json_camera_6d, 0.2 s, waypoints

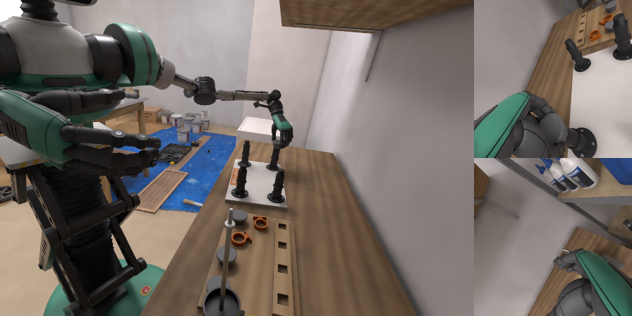R -144 -54 308, 72 -21 67, 59 68 -42, 96, tips 15 -12 123, 21 106 124, 4 106 125, -13 107 122, -28 104 102. L 188 -63 1043, -8 91 41, -44 -40 80, 32, tips 15 -24 124, 21 -72 125, 4 -70 125, -13 -66 122, -28 -68 109. Base. Camera 503, 9 -90 -42
{"right": {"position": [-0.144, -0.054, 0.308], "rotation": [0.369, -0.699, -0.612, 0.593, 0.684, -0.425], "gripper": 0.096, "thumb": [0.015, -0.012, 0.123], "index": [0.021, 0.106, 0.124], "middle": [0.004, 0.106, 0.125], "ring": [-0.013, 0.107, 0.122], "little": [-0.028, 0.104, 0.102]}, "left": {"position": [0.188, -0.063, 1.043], "rotation": [-0.895, 0.114, -0.432, -0.439, -0.403, 0.803], "gripper": 0.032, "thumb": [0.015, -0.024, 0.124], "index": [0.021, -0.072, 0.125], "middle": [0.004, -0.070, 0.125], "ring": [-0.013, -0.066, 0.122], "little": [-0.028, -0.068, 0.109]}, "base": [0.000, 0.000, 0.000]}

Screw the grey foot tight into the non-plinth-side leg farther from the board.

{"right": {"position": [-0.144, -0.054, 0.309], "rotation": [0.369, -0.700, -0.612, 0.593, 0.684, -0.425], "gripper": 0.096, "thumb": [0.015, -0.012, 0.123], "index": [0.021, 0.106, 0.124], "middle": [0.004, 0.106, 0.125], "ring": [-0.013, 0.107, 0.122], "little": [-0.028, 0.104, 0.102]}, "left": {"position": [0.187, -0.062, 1.045], "rotation": [-0.894, 0.111, -0.435, -0.440, -0.406, 0.801], "gripper": 0.017, "thumb": [0.014, -0.037, 0.121], "index": [0.021, -0.065, 0.124], "middle": [0.004, -0.063, 0.124], "ring": [-0.013, -0.066, 0.122], "little": [-0.028, -0.068, 0.109]}, "base": [0.000, 0.000, 0.000]}
